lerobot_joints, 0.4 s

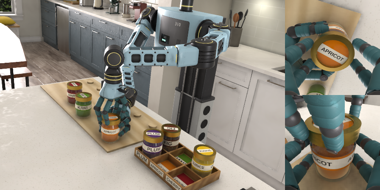R joints 43 -11 -75 51 122 21 11, 581 231 53, 76 63 -16, 64 -77 0, 59, tips 19 -37 131, 19 38 131, -19 38 131, -19 -37 131. L joints 86 34 -91 66 -92 86 47, 587 235 101, 0 0 -100, 97 26 0, 56, tips 19 37 132, 19 -36 131, -19 -36 131, -19 37 131. Torso joints 794. Base. Camera 1081 1021 576, -58 -72 -38, -80 59 9
{"right_j1.pos": 42.8, "right_j2.pos": -11.1, "right_j3.pos": -74.7, "right_j4.pos": 50.8, "right_j5.pos": 122.0, "right_j6.pos": 21.1, "right_j7.pos": 10.8, "right_grip.pos": 53, "right_thumb_x.pos": 18.6, "right_thumb_y.pos": -36.6, "right_thumb_z.pos": 130.6, "right_index_x.pos": 18.6, "right_index_y.pos": 38.5, "right_index_z.pos": 131.3, "right_middle_x.pos": -18.6, "right_middle_y.pos": 37.7, "right_middle_z.pos": 131.1, "right_ring_x.pos": -18.6, "right_ring_y.pos": -36.8, "right_ring_z.pos": 131.1, "left_j1.pos": 86.0, "left_j2.pos": 34.5, "left_j3.pos": -90.6, "left_j4.pos": 66.0, "left_j5.pos": -92.0, "left_j6.pos": 86.1, "left_j7.pos": 46.5, "left_grip.pos": 50, "left_thumb_x.pos": 18.6, "left_thumb_y.pos": 36.9, "left_thumb_z.pos": 131.6, "left_index_x.pos": 18.6, "left_index_y.pos": -35.7, "left_index_z.pos": 131.1, "left_middle_x.pos": -18.6, "left_middle_y.pos": -36.3, "left_middle_z.pos": 131.3, "left_ring_x.pos": -18.6, "left_ring_y.pos": 36.9, "left_ring_z.pos": 131.2, "t1.pos": 793.7, "forward.pos": 0.0, "left.pos": 0.0, "turn_left.pos": 0.0}

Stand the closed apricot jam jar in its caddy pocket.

{"right_j1.pos": 42.6, "right_j2.pos": -11.1, "right_j3.pos": -74.6, "right_j4.pos": 50.7, "right_j5.pos": 121.0, "right_j6.pos": 21.0, "right_j7.pos": 11.8, "right_grip.pos": 40, "right_thumb_x.pos": 18.5, "right_thumb_y.pos": -14.2, "right_thumb_z.pos": 125.5, "right_index_x.pos": 18.6, "right_index_y.pos": 4.0, "right_index_z.pos": 122.3, "right_middle_x.pos": -18.6, "right_middle_y.pos": 2.7, "right_middle_z.pos": 121.1, "right_ring_x.pos": -18.6, "right_ring_y.pos": -3.3, "right_ring_z.pos": 121.5, "left_j1.pos": 85.9, "left_j2.pos": 34.5, "left_j3.pos": -90.6, "left_j4.pos": 66.0, "left_j5.pos": -92.1, "left_j6.pos": 86.0, "left_j7.pos": 11.2, "left_grip.pos": 33, "left_thumb_x.pos": 18.6, "left_thumb_y.pos": 23.7, "left_thumb_z.pos": 129.0, "left_index_x.pos": 18.6, "left_index_y.pos": -16.2, "left_index_z.pos": 127.1, "left_middle_x.pos": -18.6, "left_middle_y.pos": -17.0, "left_middle_z.pos": 127.5, "left_ring_x.pos": -18.6, "left_ring_y.pos": 17.8, "left_ring_z.pos": 127.7, "t1.pos": 793.6, "forward.pos": 0.0, "left.pos": 0.0, "turn_left.pos": 0.0}
